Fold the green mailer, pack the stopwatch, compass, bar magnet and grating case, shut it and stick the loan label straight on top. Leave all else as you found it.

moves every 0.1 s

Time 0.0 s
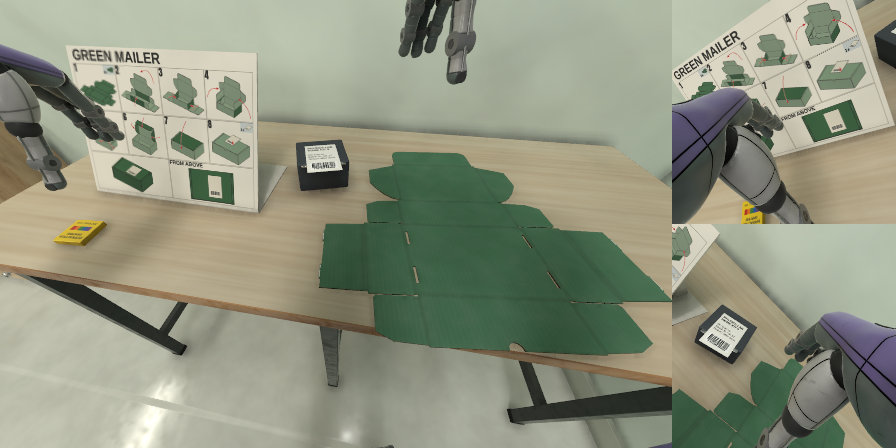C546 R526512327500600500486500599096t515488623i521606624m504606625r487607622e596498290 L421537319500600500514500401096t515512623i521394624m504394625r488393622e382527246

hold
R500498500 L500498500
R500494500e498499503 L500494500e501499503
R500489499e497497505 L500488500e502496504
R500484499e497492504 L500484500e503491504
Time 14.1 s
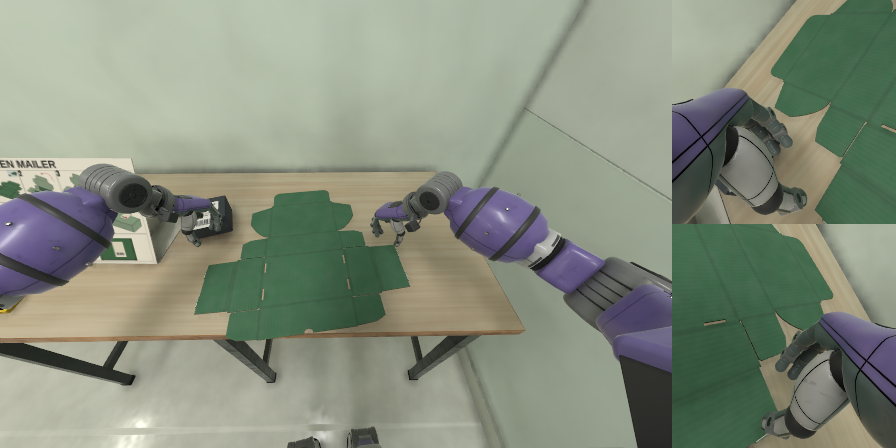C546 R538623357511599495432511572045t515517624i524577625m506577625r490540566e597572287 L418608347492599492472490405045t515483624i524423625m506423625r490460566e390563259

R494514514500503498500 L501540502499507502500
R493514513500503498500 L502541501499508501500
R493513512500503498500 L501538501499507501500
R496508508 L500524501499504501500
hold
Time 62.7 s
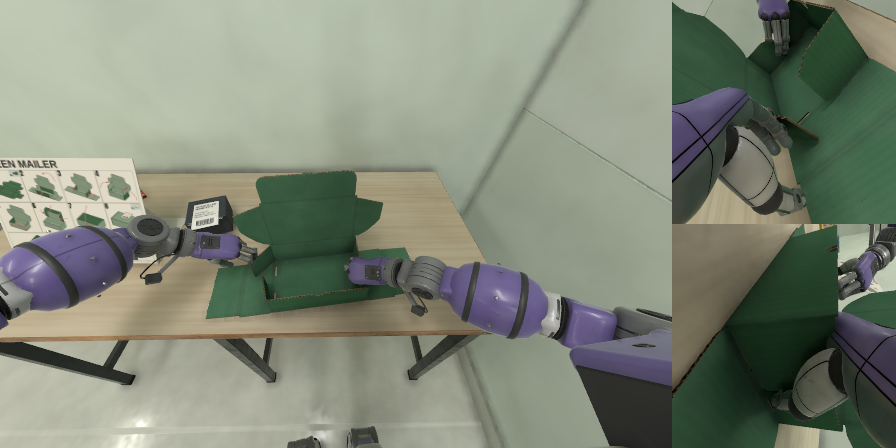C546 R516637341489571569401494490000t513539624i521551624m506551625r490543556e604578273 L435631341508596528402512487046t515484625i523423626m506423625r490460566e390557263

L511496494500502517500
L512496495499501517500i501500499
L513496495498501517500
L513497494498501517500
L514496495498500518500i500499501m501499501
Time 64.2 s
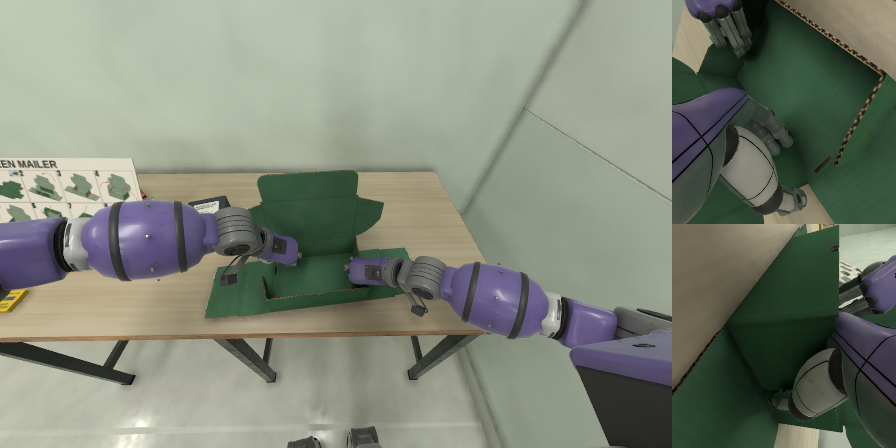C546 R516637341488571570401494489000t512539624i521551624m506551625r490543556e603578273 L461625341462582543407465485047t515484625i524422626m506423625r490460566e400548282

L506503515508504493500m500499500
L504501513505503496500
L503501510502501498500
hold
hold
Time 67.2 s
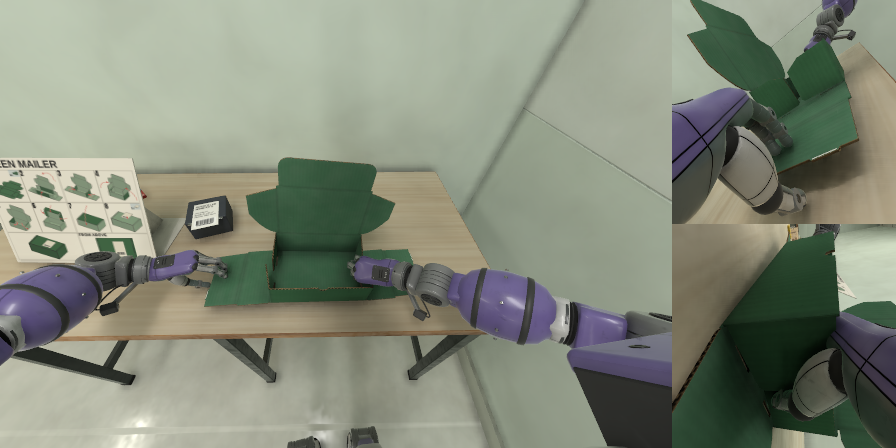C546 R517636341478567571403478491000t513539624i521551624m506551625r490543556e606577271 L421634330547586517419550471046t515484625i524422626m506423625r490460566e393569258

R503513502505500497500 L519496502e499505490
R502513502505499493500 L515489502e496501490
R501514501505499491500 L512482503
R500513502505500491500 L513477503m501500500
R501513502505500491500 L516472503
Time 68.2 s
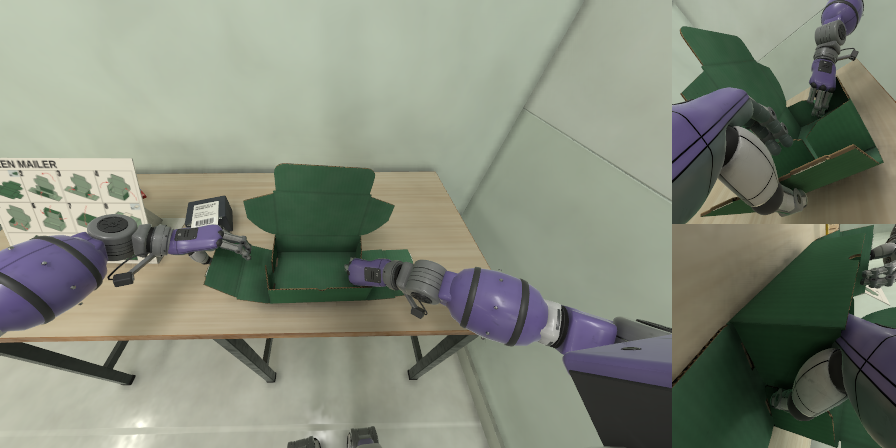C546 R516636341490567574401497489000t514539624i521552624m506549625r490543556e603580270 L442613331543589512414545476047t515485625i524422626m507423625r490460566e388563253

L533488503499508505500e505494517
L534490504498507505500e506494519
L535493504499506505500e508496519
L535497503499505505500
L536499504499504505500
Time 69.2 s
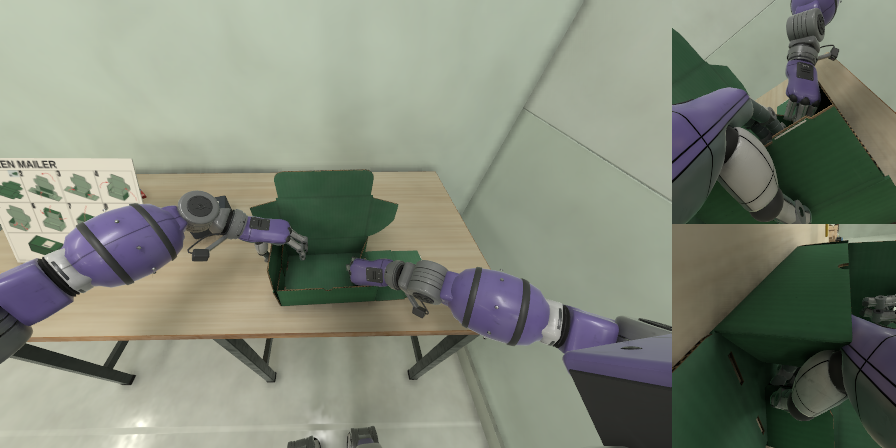C546 R517637342490566575401498489000t515539624i521554625m506549625r490543556e603580270 L472616334527596504405528487061t513499624i524422626m507423625r490459566e398563271

L506515500t502477500
L502509500t502477499
L495491499501500495500t503475499e494497495
L487475498501500491500t503475498e487494489
L476470498501500488500t504476497r500501500e484495483
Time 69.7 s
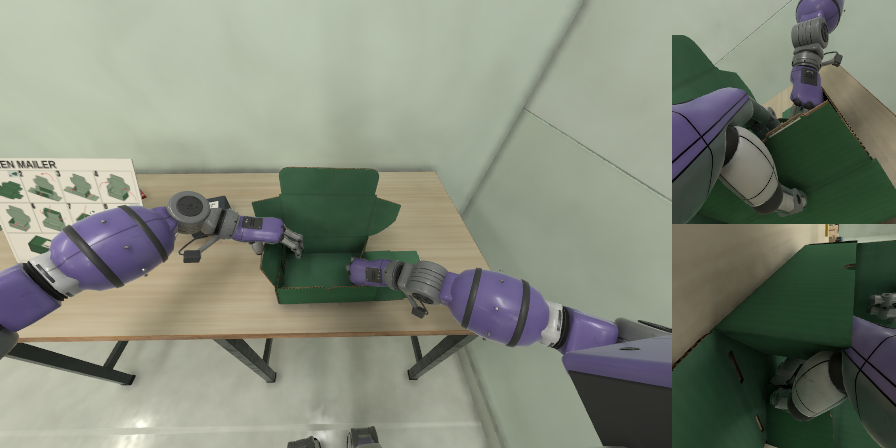C546 R517637342489565575401497488000t515539624i521555625m506549625r490543556e603580270 L469611333534594505407534487045t515483625i524422626m507423625r490459566e396563269

L467475497501499487500
L460481498502497487500
L458489497502495488500t501492498
L459496497502492489500t500501500
L460500498502490489500t499506502
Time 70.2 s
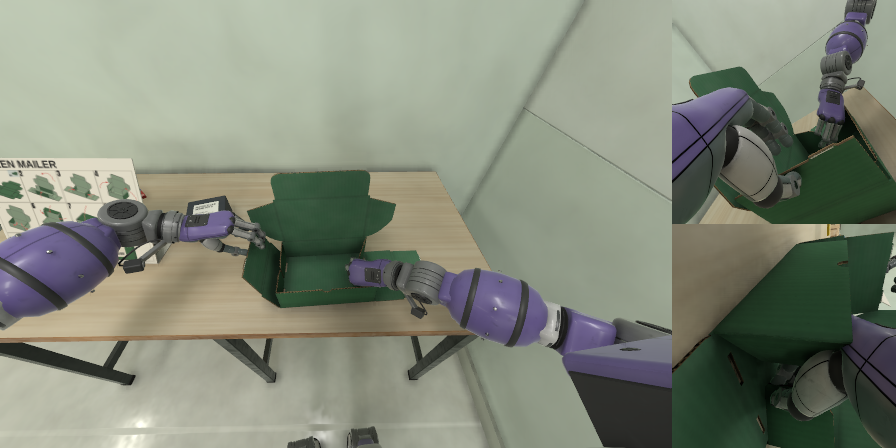C546 R517637341490566575401498489000t515540623i521554625m506549625r490543556e603580270 L449603332553584513418555481032t517469622i524422626m507423625r490460566e389563256

L458503497502489489500t498512502
L461504497503490490500t498512502
L476503498502494494500t499509501
hold
hold
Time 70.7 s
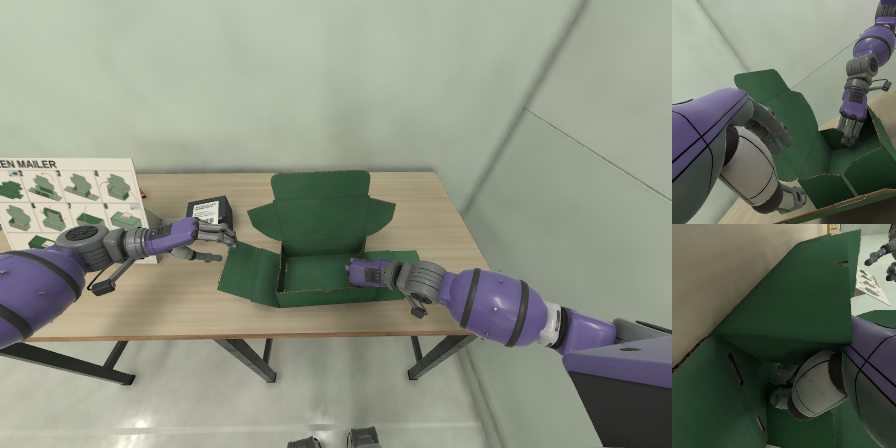C546 R517637341491566575401498489000t515540623i521554625m506549625r490543556e603581270 L437604331561576523428565474045t515483625i524422626m507423625r490460566e386564247

Lt500501500
R502509500502501500500 L499502501500501500500t500501500
R501512500505501500500 L493509502500507500500
R501514500508500500500 L489517502499513500500
R502515499507500500500 L495524502499512500500
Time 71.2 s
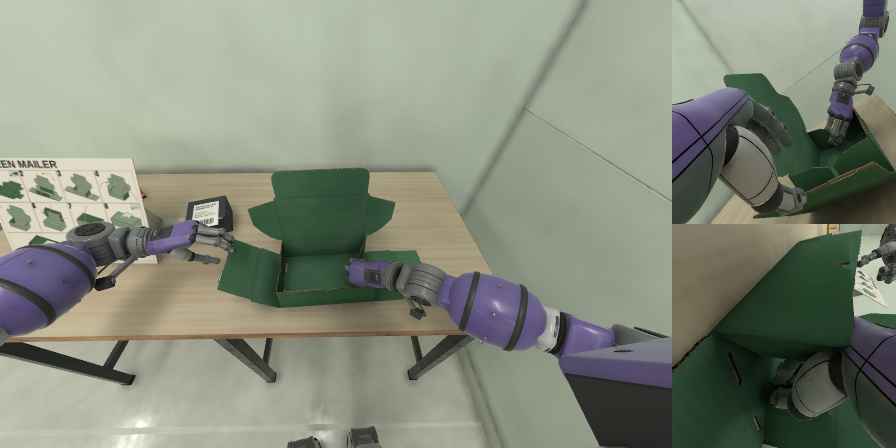C546 R516636342490563577401498489000t515540623i522554625m506549625r490543556e602582268 L434608331563576515426565483046t515483625i524422626m507423625r490460566e390567253

L505525501499507501500
L517513502499503504500
L526497503499501506500
L528486503499500507500
L527481503499500507500
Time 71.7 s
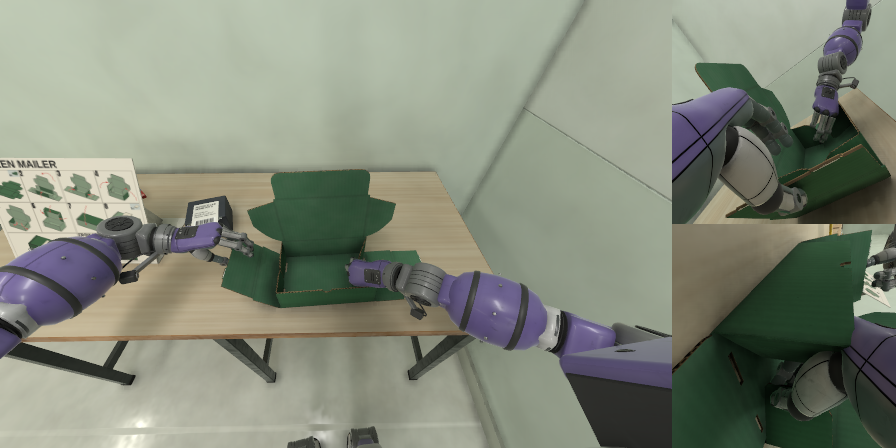C546 R517637341491564576401499489000t515540623i522554625m506549625r490543556e602582269 L444610332557582511420558485046t515484625i524422626m507423625r490460566e392568257

L528481503499500508500
L530483503498500509500
L532486503498500509500e499487510
L533489503499500509500
L532491503499500508500
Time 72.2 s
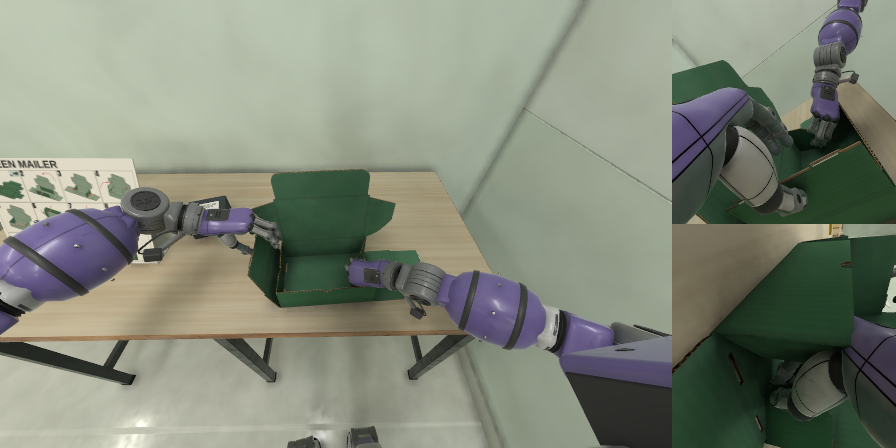C546 R517637342491564576401499489000t515540623i522554625m506549625r490543556e602582269 L459604333543590508412544484047t515484625i524422626m507423625r490460566e391563261

L531493503499500507500
L519496503
L507498501500500501500
hold
Lt500498500
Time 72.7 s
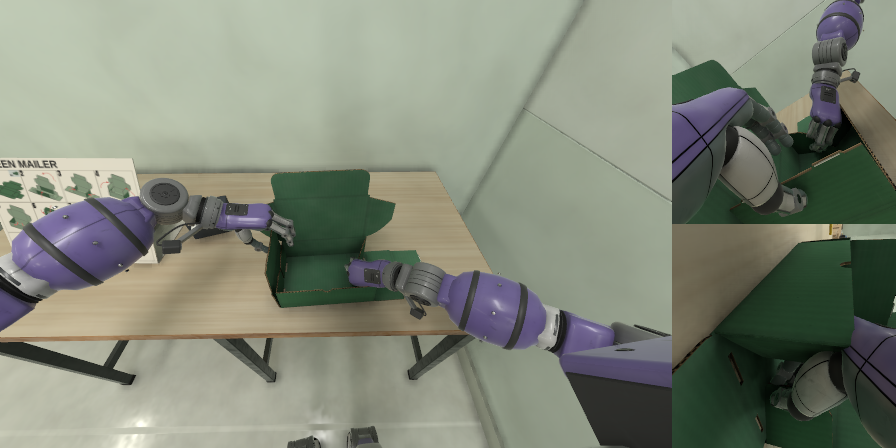C546 R517637342491564576401499489000t515540623i522554625m506549625r490543556e602582269 L467602334537593507409538483047t515484625i524422626m507423625r490460566e393561265

L501500501
L505499502
L510498502500501501500t500498499
L513499502499502502500
L514501501
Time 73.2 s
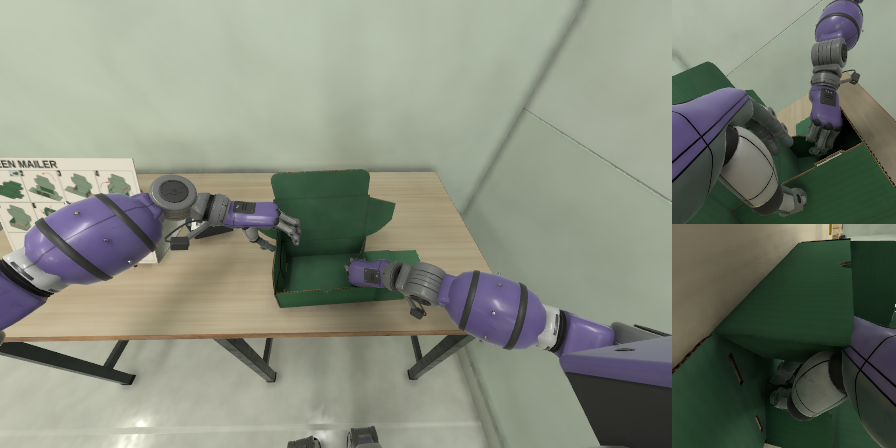C546 R517637342491564576401499489000t515540623i522554625m506549625r490543556e602582269 L471601334536593506408536484046t515484624i524422626m507423625r490460566e395561267

L514502502500500502500
L513502502500500502500
L509501501
Lt500498500
hold
hold
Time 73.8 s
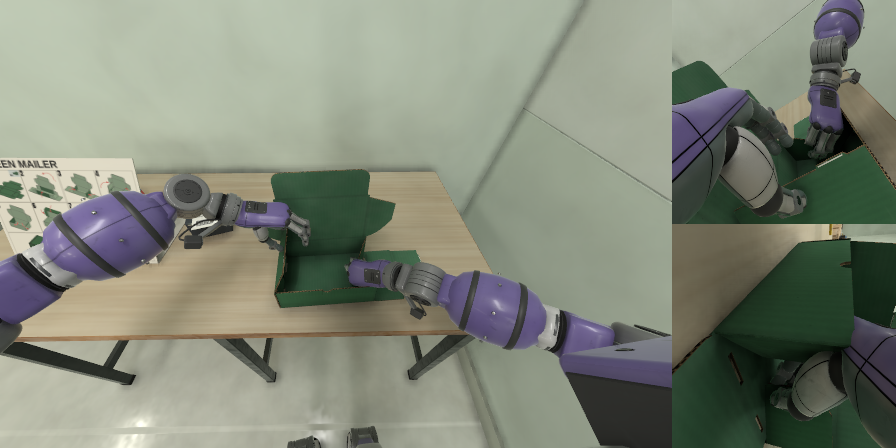C546 R517637342491564576401499489000t515540623i522554625m506549625r490543556e602582269 L475602335534594506407534484048t515485624i524422626m507423625r490460566e397562270

L509511501500502502500t500497501e505501507
L517522502499503504500
L515528502499503505500t500497501
L508529501500502504500t501498500
L501525500500500503500
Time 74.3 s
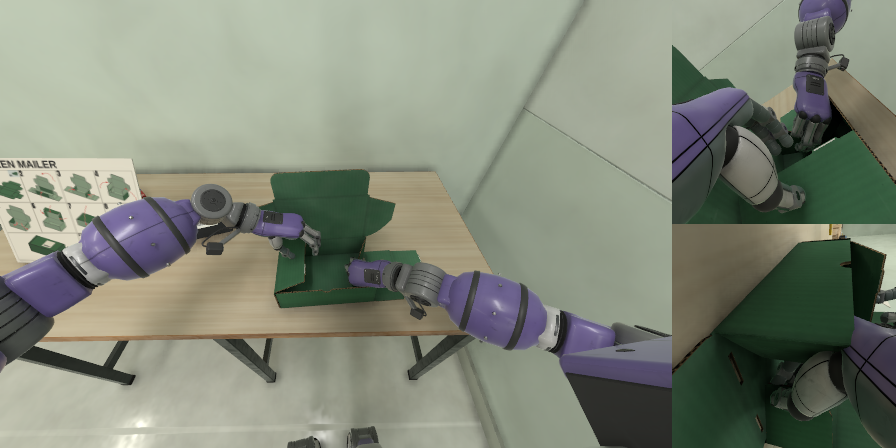C546 R517637341491564576401499489000t515540623i522554625m506549625r490543556e602582269 L481612335528596504405529488043t515480625i524422626m507423625r490460566e402565274

L496519500t500502500
L496514500500500500500t500504500
R502515500 L496507500500500499500t500506501
L491488500501500496500t500507500
L483472499501500492500
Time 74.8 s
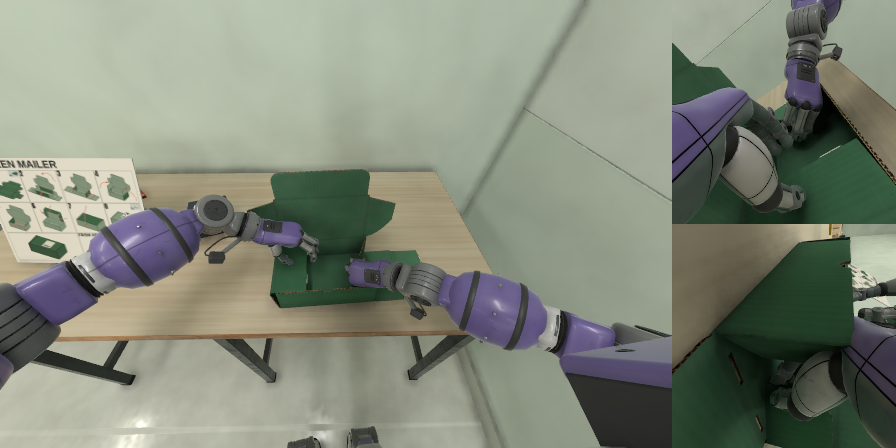C546 R517637341491564576401499489000t515540623i522554625m506549625r490543556e602582269 L479617335528596504405528488043t515481624i524422626m507423625r490460566e401567272

L473470499501500490500t500505500e482492484
L467476498501499488500e482494480
L462482498502497488500t501501500
L460489498502496488500t500498500
L460495498502493489500t500497500
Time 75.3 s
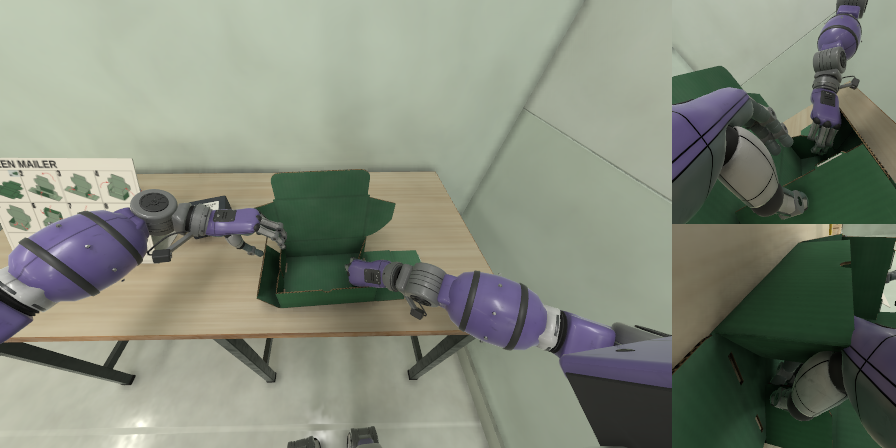C546 R517637342491564576401499489000t515540623i522554625m506549625r490543556e602582269 L463604333546588508413547486049t515487624i524422626m507423625r490460566e392565261

L460500498502490489500
L460502498502489489500
L464502498502490490500
L476502499501494494500
hold
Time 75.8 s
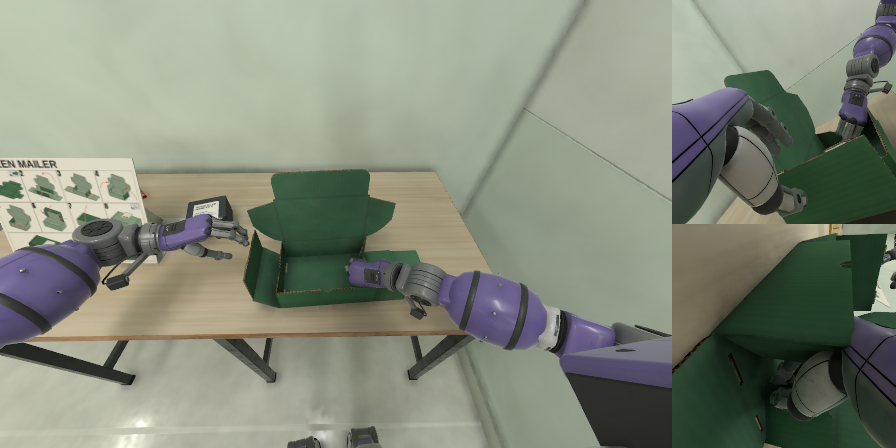C546 R517637342491564576401499489000t515540623i522554625m506549625r490543556e602582269 L442603332560577521427564475047t515484625i524422626m507423625r490460566e388567249

L500501501500500500500
hold
L499503500500500499500t500497500i500504500m500503500
R502513500507501501500 L494513496501500495500t500496499i499503499m500502499e507514496
R502512500508501502500 L489526492503501492500t501485497i499508498m499507498r500499498e514526495
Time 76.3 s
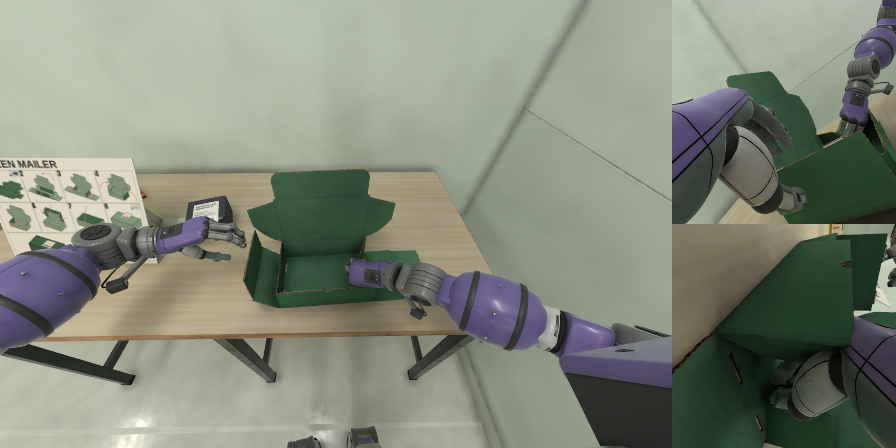C546 R517637342492564577401500489000t515540623i522554625m506549625r490543556e602582268 L441605331563574522430567475042t515482624i524425626m507425625r490460566e389569248

R502511500508500502500 L494533495502502494500t500499500i500501500m500501500r500499500e519528501
L504532500501503496500t500492499i500506500m500505500r500500499
L516522505500505498500t499505501i500498501m500499501r500500501
R502513500 L525511508500508500500
L529504508500509501500t500505501
